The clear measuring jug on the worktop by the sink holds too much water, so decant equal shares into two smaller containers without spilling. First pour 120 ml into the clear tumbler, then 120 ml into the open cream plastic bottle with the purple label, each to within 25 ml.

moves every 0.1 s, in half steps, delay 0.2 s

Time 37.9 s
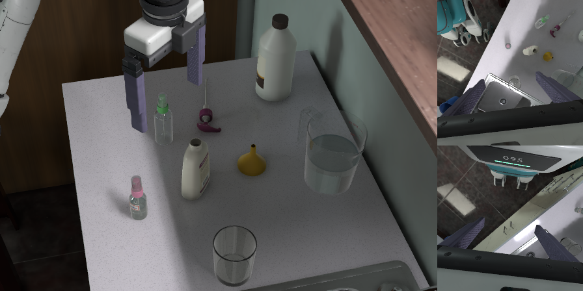C546 R419710382500600500559500581128e358656339 L489698458500600500559500581128e433660498

hold
L507502504501504498500
L518506510502512496500e519516511
L532510517503522495500e527524513
L547516523505530491500
L552520526507534488500
L550524525508536489500
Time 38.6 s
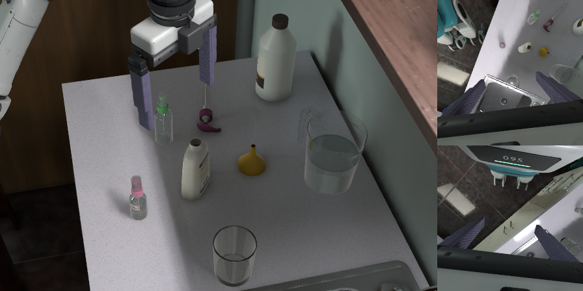C546 R419710382500600500559500581128e358656339 L496700462504600502571495571128e438664500

L550526525508536489500e509510509
L550528525511534488500
L549530527511534488500
L547532526513534489500
L548532524513534489500
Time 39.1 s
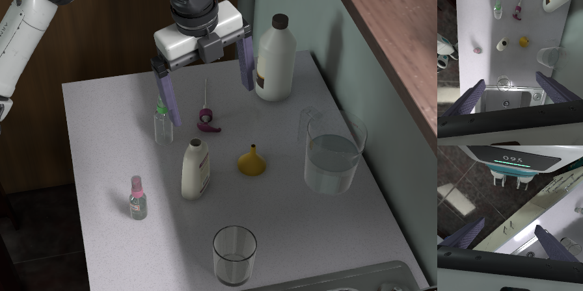C546 R419710382500600500559500581128e358656339 L509707469517598508589482542128e441669504

L547534523513534489500
L547534523515532490500
L545534522515532490500
L545536522516532491500
L542538523516532491500
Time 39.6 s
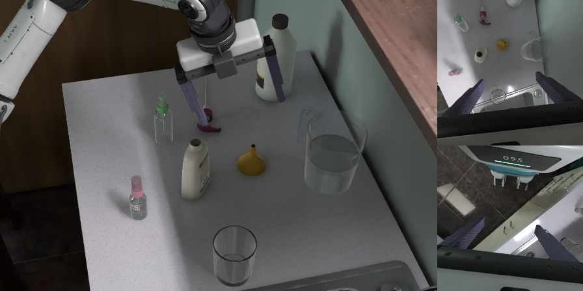C546 R419710382500600500559500581128e358656339 L522717475529595513595470509128e444675508

L540538522518532492500
L540536522518532492500
L541536520520532493500
L540536519520530493500
L537538520520530493500
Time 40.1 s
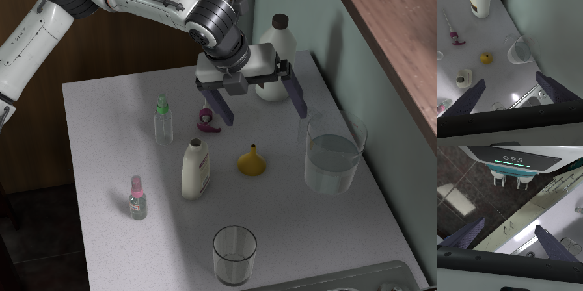C546 R419710382500600500559500581128e358656339 L534727481541589518590464474128e446681512

L535538519523530492500
L535538519523530492500
L534538517522528494500
L533536516523528495500
L530536516525528496500
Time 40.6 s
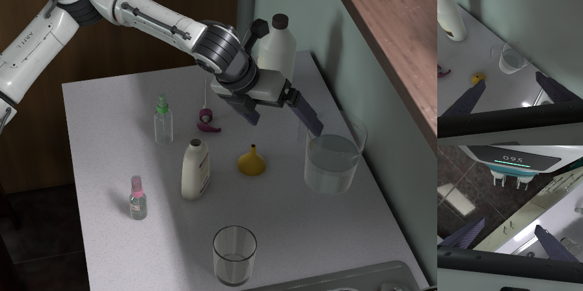C546 R419710382500600500559500581128e358656339 L544738486552582523575468443128e448688516

L529536514525528496500
L529536514525526496500
L525534513527526497500
L521532512527526497500
L520530509527524497500
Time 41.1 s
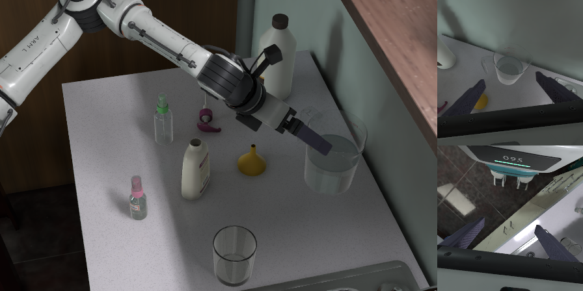C546 R419710382500600500559500581128e358656339 L551748490562574527556483419128e450692517

L517528507526522498500
L511520504519518499500
L505510503510510499500
L502502501
L499502502502500501500
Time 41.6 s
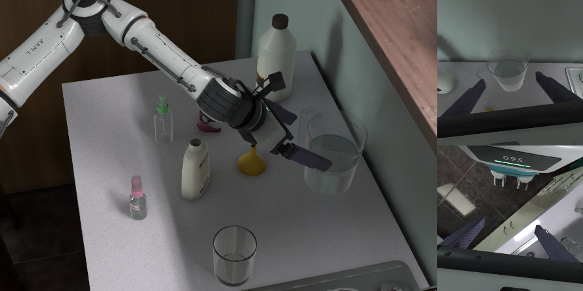C546 R419710382500600500559500581128e358656339 L555754492568567529540499408128e451694517

hold
L500500500
hold
L504506497500494500500
L507516492500486500500
L516530495500480500500
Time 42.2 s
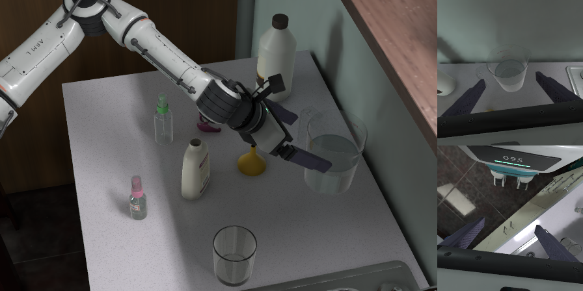C546 R419710382500600500559500581128e358656339 L555754492568567530541500409128e452693515

L530544507500480500500
L539552517500486500500
L542554523
L543550526
L541548525
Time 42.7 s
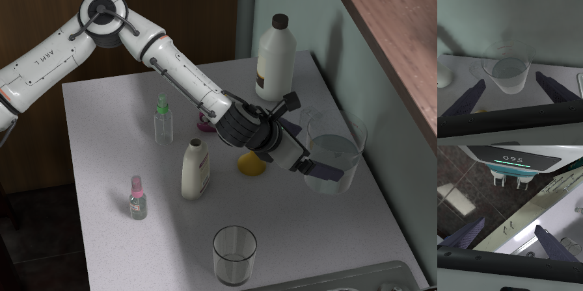C546 R419710382500600500559500581128e358656339 L563765494562567541554501416128e462694503

L536540522
L529532518
L520520513
L512512507
L505506503
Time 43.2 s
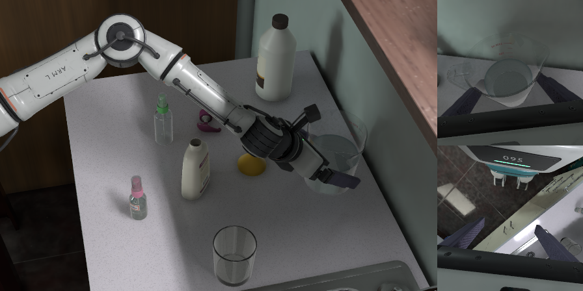C546 R419710382500600500559500581128e358656339 L572776500562567540554501416128e467700498

hold
hold
L499500502500500500460
L500500500500500500460
L500500500500500500460
hold
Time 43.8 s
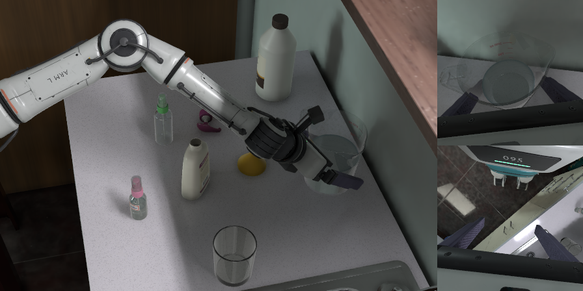C546 R419710382500600500559500581128e359656339 L573777501562567540554501416128e467700498

L500500500500500500460
L500500500500500500490
L500500500500500500490
L500500500500500500490
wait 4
L498488499
L496478495500502500500
L490464485501514498500
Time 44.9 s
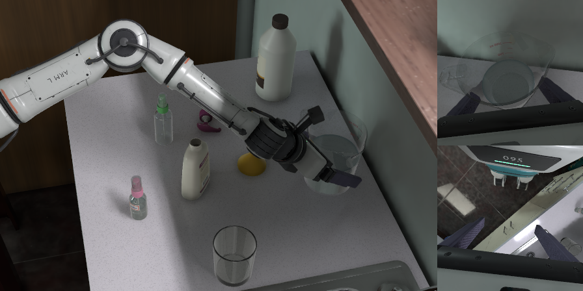C546 R419710382500600500559500581128e358656339 L573777501562567540554501416115e467700498

L483458472501526498500
L479460468502532501500
L479470468504532502500
L477478467508532502500
L476482469512532502500
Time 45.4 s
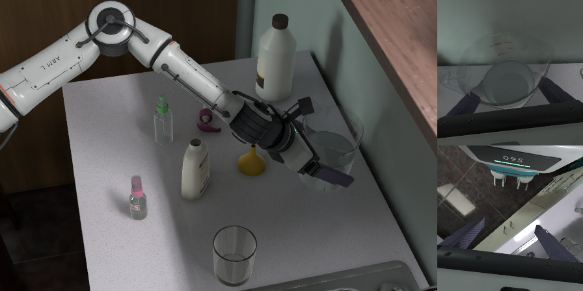C546 R419710382500600500559500581128e359656339 L569769494569567526533502406115e459698510

L476482469512530502500e478514531
L476486469512530502500e481512526
L476488469515530501500
L473488469515530501500
L473488469515530501500
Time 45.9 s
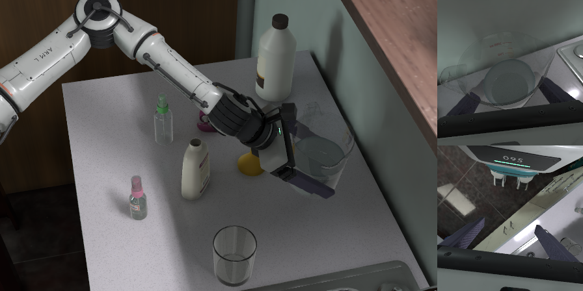C546 R419710382500600500559500581128e359656339 L562767486573567513504515401115e453701518

L475488470514530499500
L475490470515528497500
L475490470515528497500
L475492470517530498500
L475492470516530495500
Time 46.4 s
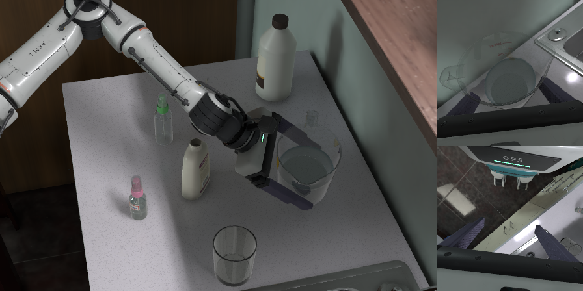C546 R419710382500600500559500581128e359656339 L556765478576565501476529407115e448697521

L473494469515528494500
L473494469515528494500
L475494470516528493500
L473496469516528493500
L473498469514528492500
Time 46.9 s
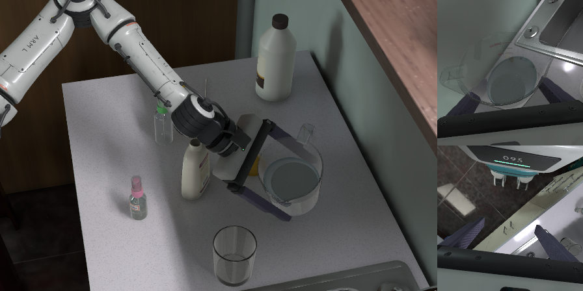C546 R419710382500600500559500581128e359656339 L549765469578562489454544423115e444692521

L476498473512526491500
L481500480508518493500
L489500487506510497500
L493498492503506499500
L496496498
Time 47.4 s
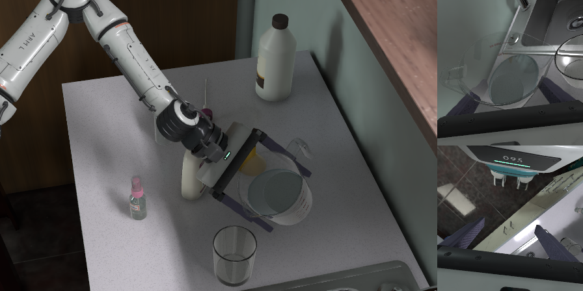C546 R419710382500600500559500581128e359656339 L544766463578559480443554438115e442691522

hold
hold
hold
hold
L498494499
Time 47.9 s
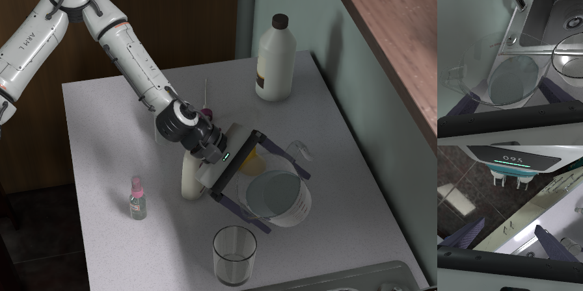C546 R419710382500600500559500581128e358656339 L544766463578559479442554439115e442691522

L498492499
L498494499501500498500
L498494499
hold
hold
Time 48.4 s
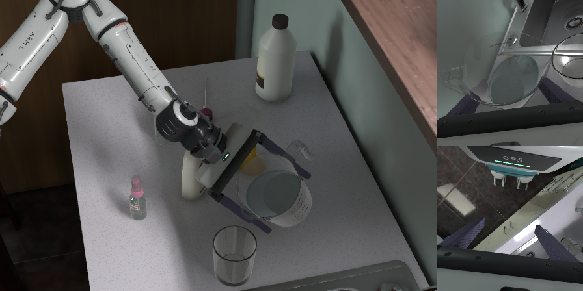C546 R419710382500600500559500581128e358656339 L544766463578559479443555439115e442691522

hold
hold
hold
hold
hold
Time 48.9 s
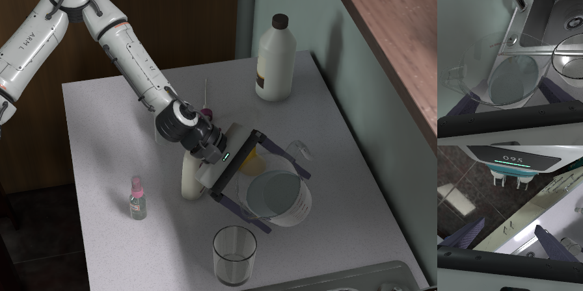C546 R419710382500600500559500581128e358656339 L544765463578559479443555439115e442691522

hold
L496494498503500495500
L496492495507500492500
L496494495510500490500
L496494495513500489500
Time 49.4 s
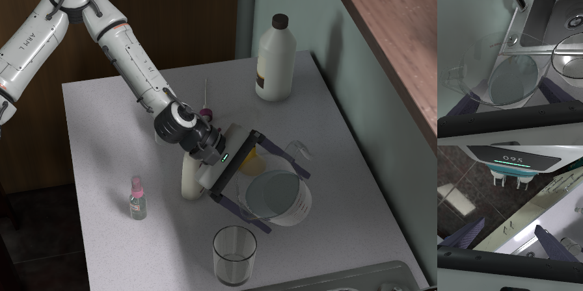C546 R419710382500600500559500581128e358656339 L544765462580557481444558440115e442693523

L496494498514502487500
L498492499515502485500
L498490499514500487500
L496488498513500489500
L498486499511500492500
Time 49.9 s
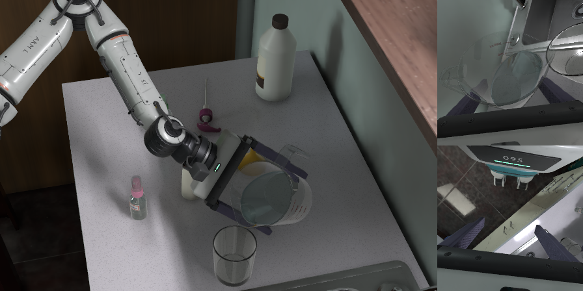C546 R419710382500600500559500581128e358656339 L543764462586549487452571449115e444698524

L499488502508500493500
L499490502506500494500
L499492502
L500492500501500498500
L500492500502500496500
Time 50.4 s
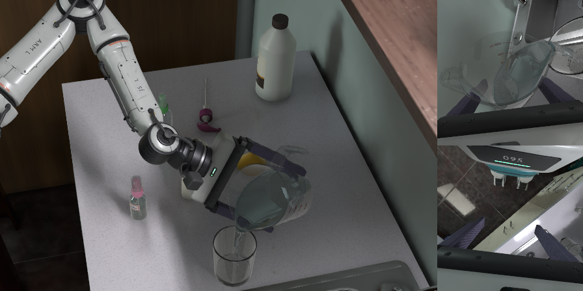C546 R419710382500600500559500581128e359656339 L543763462589545491456577454115e445698524

hold
L499494502503500499500
hold
L498492499501500498500e498506504
hold
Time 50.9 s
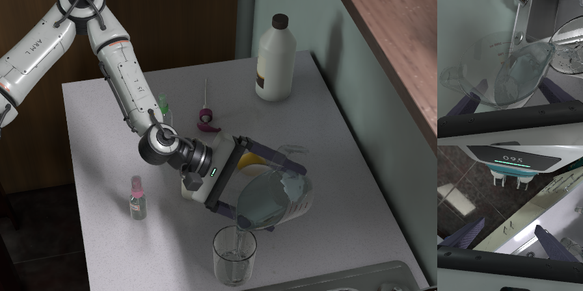C546 R419710382500600500559500581128e359656339 L544762462589544492457579456115e445698524

L498494499501500498500
hold
L498494499501500498500
L497494501501500498500
L497494501501500498500
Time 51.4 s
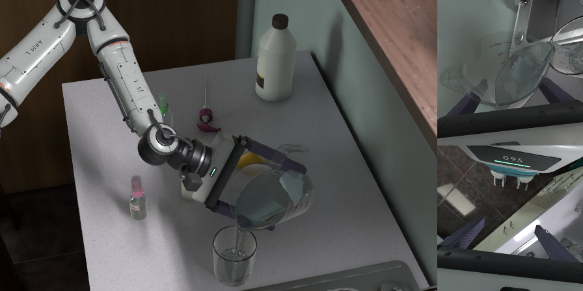C546 R419710382500600500559500581128e359656339 L544761462590543492458580457115e445700524

hold
L500494500501500498500
L500494500502500496500
hold
hold
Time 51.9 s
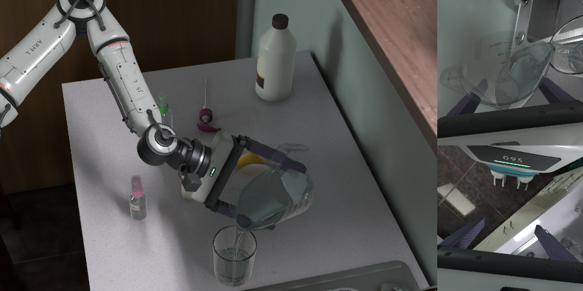C546 R419710382500600500559500581128e359656339 L544761462590542492459581458115e445700524

L498494499503500499500
hold
L498494499
L498494499501500498500
hold
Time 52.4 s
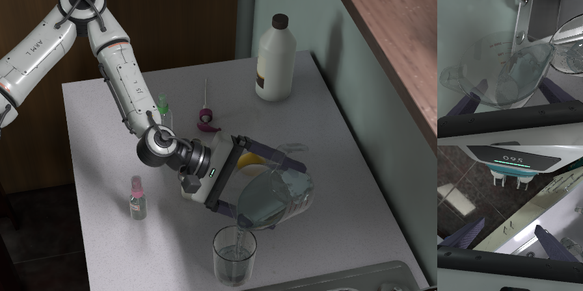C546 R419710382500600500559500581128e359656339 L544760462591542493459581459115e445700524

L498494499501500498500
hold
L498494499501500498500
hold
L496498498497500501500
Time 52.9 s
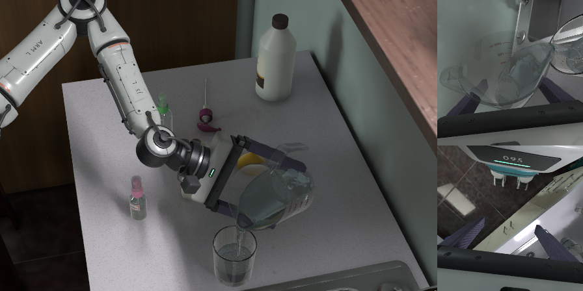C546 R419710382500600500559500581128e359656339 L544760462591541494460582459115e445700524

L495504497494500503500
L496510495489500508500
L496516495484500512500
L496516498481500517500
L497510501478500520500
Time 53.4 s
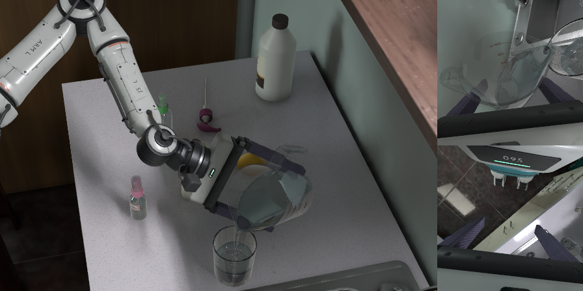C546 R419710382500600500559500581128e359656339 L543763461588546490455576453115e445699524

L501502503477500517500
L503500506480500516500
L503500506484500512500
L501496503489498508500
hold
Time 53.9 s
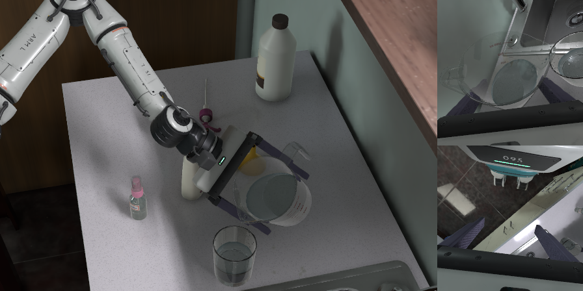C546 R419710382500600500559500581128e359656339 L544765462580557479444557440115e442693523

hold
hold
L500496500500502500500
hold
hold
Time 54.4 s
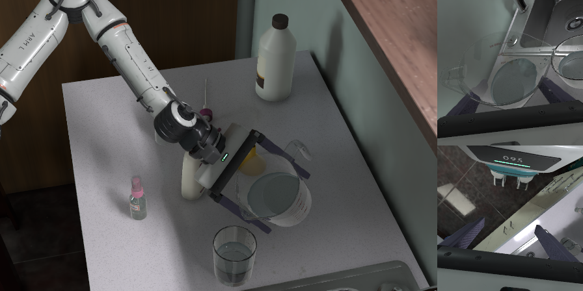C546 R419710382500600500559500581128e359656339 L544765462579558478443554439115e442691523

hold
hold
L496486503500502500500
L495476504500506500500
L492464510496516503500
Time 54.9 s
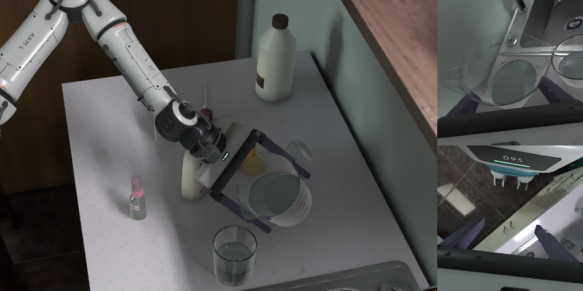C546 R419710382500600500559500581128e359656339 L544764463578558478442554439115e441690522

L491458513494522506500
L490456515493526505500
L489462512492528507500
L488470514492530510500
L486476513495530509500e513484468
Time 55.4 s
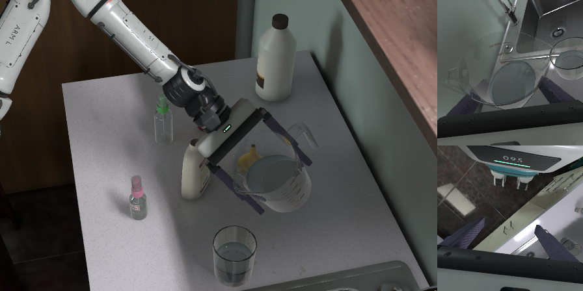C546 R419710382500600500559500581128e359656339 L541755466568560458427547450115e437670509

L482484515496532507500e511510504
L483488518496532503500
L485492519499532497500
L486494517501532494500
L488494518503530490500
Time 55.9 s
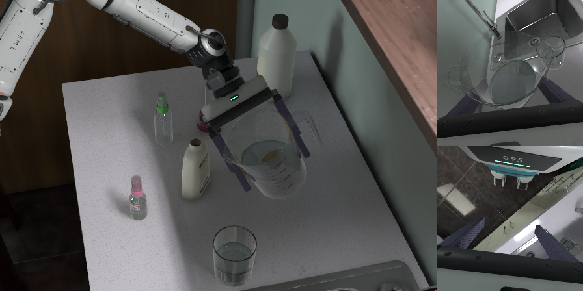C546 R419710382500600500559500581128e358656339 L537752471548562438413542474115e440671507

L489496519503530486500
L490498518503528481500
L490500518502526480500e505530523
L491498516500526479500
L491500516501526478500
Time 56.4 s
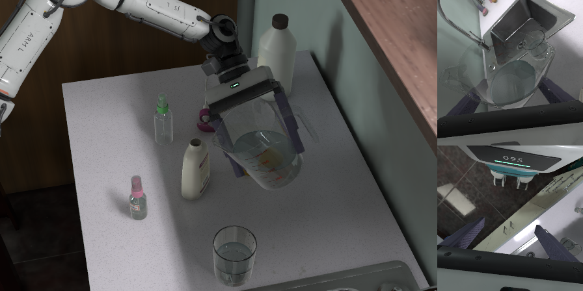C546 R419710382500600500559500581128e359656339 L534752476537558428416554500115e442679514

L491502516498524478500
L490504515497524480500
L491504513498520487500
L495500509499512493500
L497498505
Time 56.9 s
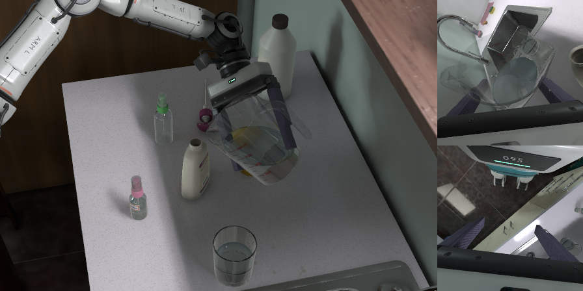C546 R419710382500600500559500581128e359656339 L532753480529551419429568517115e444690520

hold
L498496499498500499500
hold
hold
hold
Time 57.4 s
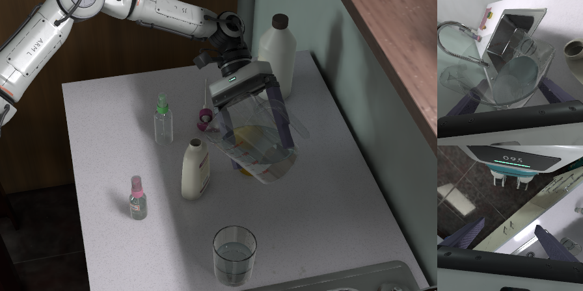C546 R419710382500600500559500581128e359656339 L532754480529551419430569519115e444691520

hold
hold
hold
hold
hold
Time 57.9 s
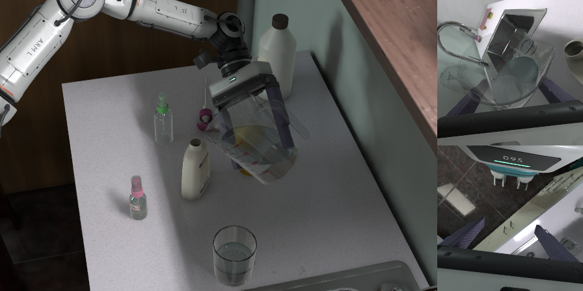C546 R419710382500600500559500581128e359656339 L532754480529551419430569519115e444691520

hold
hold
hold
hold
hold
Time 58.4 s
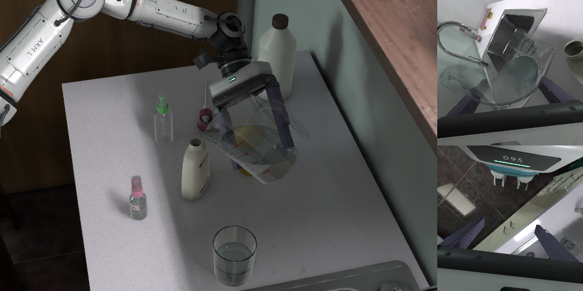C546 R419710382500600500559500581128e359656339 L532754480529551419430569519115e444691520

L493496501501502494500e490502510
L488498500500502488500e478504520
L486502501498500483500e472510526
L488502500495500479500e468516528
L493494501496500482500e476514523
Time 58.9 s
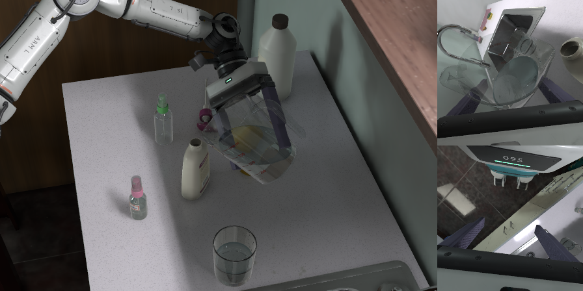C546 R419710382500600500559500581128e359656339 L530754481532548418436574519115e440692524

L497486501496500486500
L500488500499500490500e489510512
L501492498498500495500e492512510
L501494498499500497500e496512507
Le497508505
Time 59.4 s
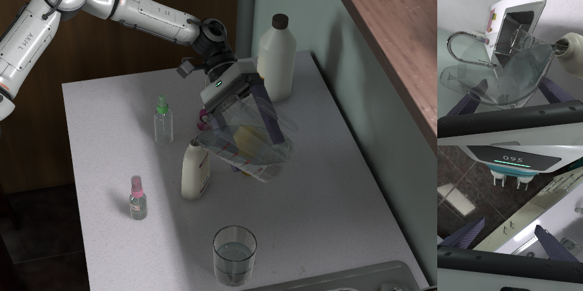C546 R419710382500600500559500581128e359656339 L530753480538542417446582517115e435695528

L500494500499500497500
Le496510507
hold
hold
L497496501e494508506
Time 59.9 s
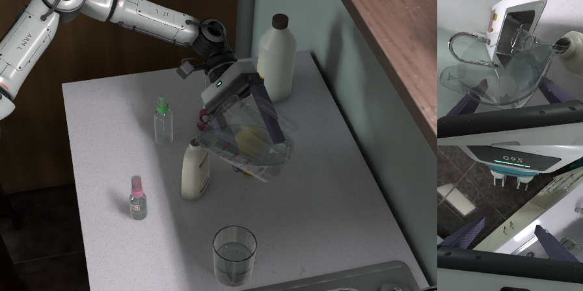C546 R419710382500600500559500581128e359656339 L530752480538541417447583516115e434698530

L497494501499500497500e493510508
Le494508506
hold
L500496500e495508504
L500494500499500497500e494512506
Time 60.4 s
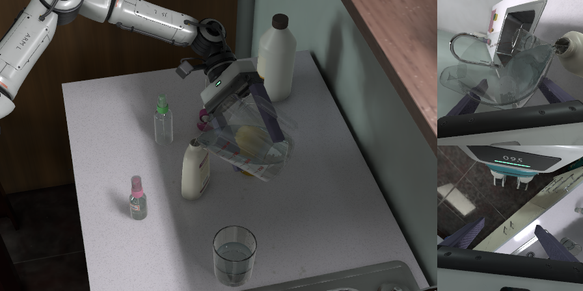C546 R419710382500600500559500581128e359656339 L530752480538540417448584516115e433699531

Le494512506
hold
hold
L497496501
L497494501499500497500e495504504
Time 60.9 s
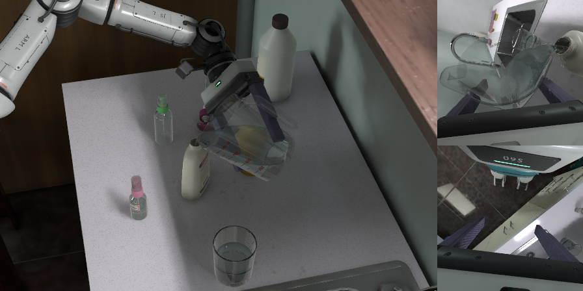C546 R419710382500600500559500581128e359656339 L530752480539540417449584516115e432701532

Le494510506
hold
L500496500
Le498508504
L498496499499500497500
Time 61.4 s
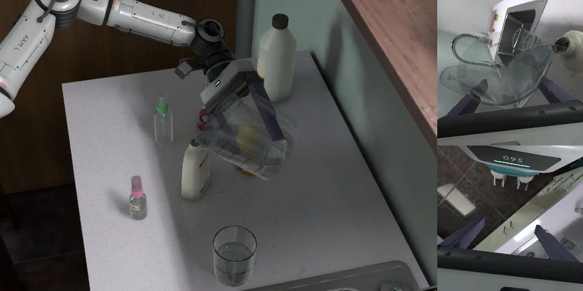C546 R419710382500600500559500581128e359656339 L530751480539539417449585516115e432703533

L498494499
hold
hold
hold
L499496502499500497500
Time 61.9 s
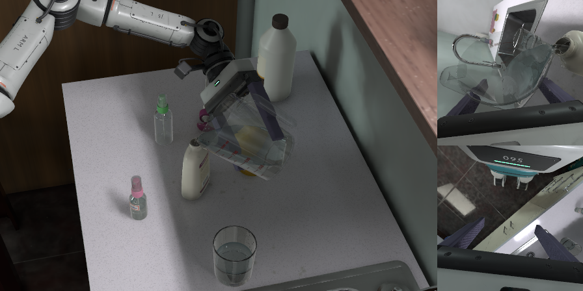C546 R419710382500600500559500581128e359656339 L530751480540538417450585516115e431704534

hold
L498494499
hold
L500496500499500497500
L499496502
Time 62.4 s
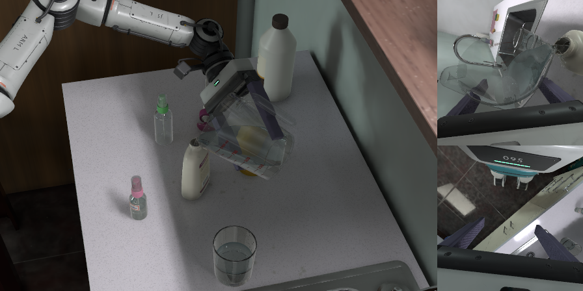C546 R419710382500600500559500581128e359656339 L530751480540538417451586516115e430704534

hold
L498494499
Le495508504
hold
L497502501501500503500
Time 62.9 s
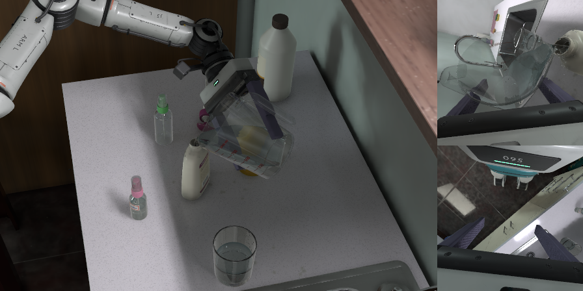C546 R419710382500600500559500581128e359656339 L530750480541537416452587515115e430705534

L496510503503500511500
L495514502504500523500
L496514500504500530500
L497510501503500520500
hold
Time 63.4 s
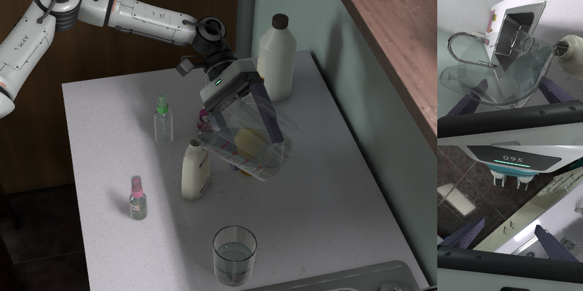C546 R419710382500600500559500581128e359656339 L529753481534545418440578518115e433704533

hold
hold
hold
hold
hold
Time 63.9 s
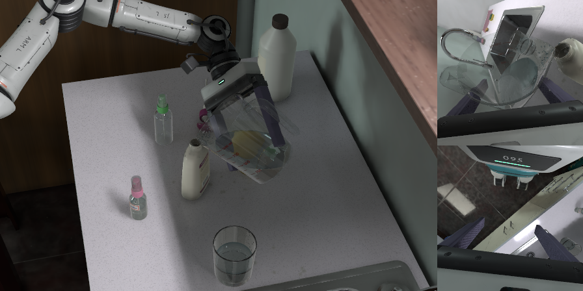C546 R419710382500600500559500581128e359656339 L529754481533546418438576518115e434704533

hold
hold
hold
hold
hold
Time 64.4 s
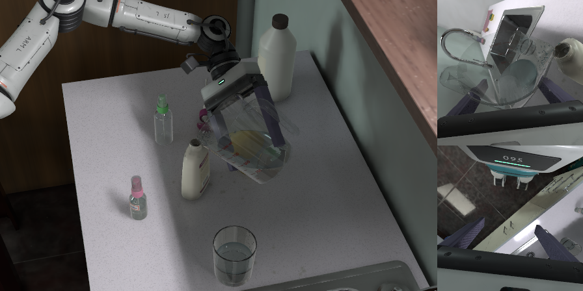C546 R419710382500600500559500581128e359656339 L529754481533546418438576518115e434704533

hold
hold
hold
hold
hold
